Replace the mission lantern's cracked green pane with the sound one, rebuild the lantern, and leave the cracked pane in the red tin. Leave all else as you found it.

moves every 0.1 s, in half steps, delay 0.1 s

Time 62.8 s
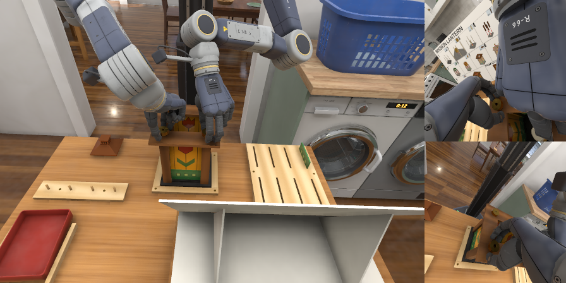C541 R473597368500600500533500594031t515524624i524570625m506569625r490540564l478540558e426534403 L501597368500600500465500594031t515476625i524430625m506430625r490460563l478460557e560565427

R499500504500592500500r500500502 L500500503500592500500r500500502l501500502
R499498504501608498500e393542547 L500498503500606500500r500500502e586474531
R499498504500608497500l500499501 L499498504500608500500
R497498503498600499500 L500498503500600500500l500501501e564448500
R499498502498594499500 L502498501500594503500
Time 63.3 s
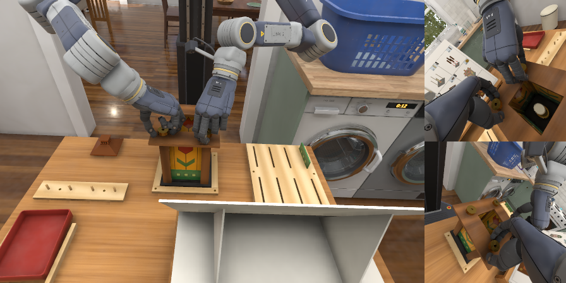C541 R473597368499600500596501528031t515524624i524570625m506569625r490540566l478539560e400544416 L501597368501600500555499583031t515476625i524430625m506430625r490460566l479461559e581556432

R500500503501590498500l501500500e445522553 L503498500500590503500
R500498503501588498500 L503498500499588502500
R500498503498586499500 L500498500499586502500
R502498504498584499500 L499498502502584501500
R502498504500582500500 L497498503502584501500
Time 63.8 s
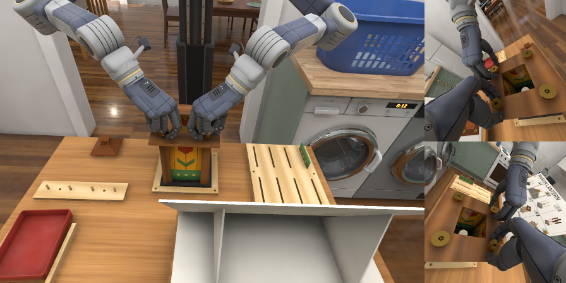C541 R473597368500600500585500447031t515524624i524570625m506569625r490540566l479539560e389549428 L501597368501600500599499514031t515476625i524430625m506430625r490460566l479461560e581546424

R500500503500584500500 L499498502500586500500
R499500502500588500500t500503500i500498500m500498500 L502498501500586500500t500497500i500501500m500502500
R500498500500596500500t500505500i500496500m500496500e552544496 L500498503500594500500t500494500i500504500m500504500e424462439
R500500500500604500500t500505500i500496500m500496500 L500500503500604500500m500504500
R499500502502608501500t500505500i500496500m500496500e586530469 L499498502500608500500t500495500i500504500m500504500
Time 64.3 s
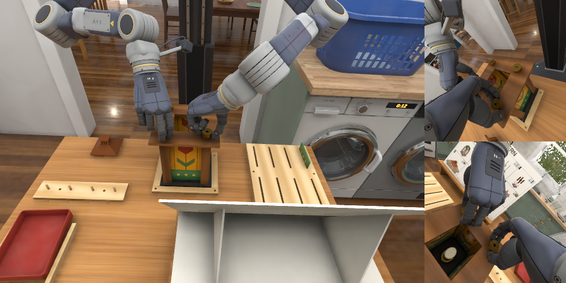C541 R473597368501600500513500401024t515527624i524566625m506566625r490540566l479539560e400561430 L501597368500600500573500432024t515472625i524433625m506434625r490460566l479461560e562539408

R497502503500604503500t500501500i499500500m501500500 L499498502500602500500t500500499i500504500m500504500
R500500503500536503500t501508498i499498499m500498499r500500499l500500499 L500498503498534499500t499500499i500504500m501499500
R500500503500448503500t503516495i499494498m500494497r500500497l500500497e456490513 L500500503498446499500t499492498i500502500m500502499l500500499e553514517
R497500503500402503500t502521493i499491497m499491496 L505500504498402499500t501483496i499505499m500506498r500500497l501500497
R497500503499392502500r500500497l501500497e417462520 L502500504500392500500t503476493i498509497m499510496
